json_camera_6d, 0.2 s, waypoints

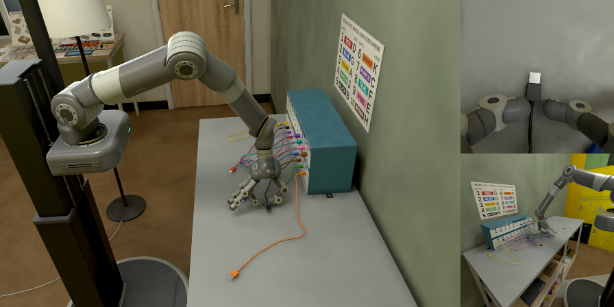R 130 181 1300, 6 97 22, -99 9 -9, 12, tips 0 -19 159, 30 125 157, 0 16 160, -30 124 157. Base. Camera 893, -5 -83 -55
{"arm": {"position": [0.130, 0.181, 1.300], "rotation": [0.104, 0.213, -0.971, -0.993, 0.085, -0.087], "gripper": 0.012, "thumb": [0.000, -0.019, 0.159], "index": [0.030, 0.125, 0.157], "middle": [0.000, 0.016, 0.160], "ring": [-0.030, 0.124, 0.157]}, "base": [0.000, 0.000, 0.000]}

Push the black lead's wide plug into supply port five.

{"arm": {"position": [0.130, 0.179, 1.299], "rotation": [0.104, 0.214, -0.971, -0.993, 0.085, -0.087], "gripper": 0.012, "thumb": [0.000, -0.018, 0.159], "index": [0.030, 0.126, 0.157], "middle": [0.000, 0.016, 0.161], "ring": [-0.030, 0.125, 0.156]}, "base": [0.000, 0.000, 0.000]}
